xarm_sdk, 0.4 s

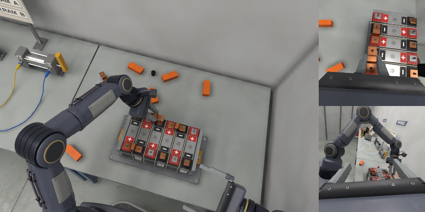R 305 -121 382, 4 99 -14, 92 2 38, 110. L 530 106 190, 13 -55 -83, -98 -21 -1, 23. Base. Camera 164 -43 1099, 41 15 -90, 42 -91 4
right.set_servo_cartesian([304.7, -121.5, 382.0, 110.1, -66.0, 159.2])
right.set_gripper_position(850)
left.set_servo_cartesian([530.1, 106.5, 189.7, -179.2, -34.1, -78.5])
left.set_gripper_position(181)
base.move(0.0, 0.0, 0.0)

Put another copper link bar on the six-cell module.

right.set_servo_cartesian([305.5, -121.4, 381.8, 110.1, -66.0, 159.2])
left.set_servo_cartesian([525.6, 108.1, 182.3, -179.7, -33.9, -80.9])
left.set_gripper_position(0)
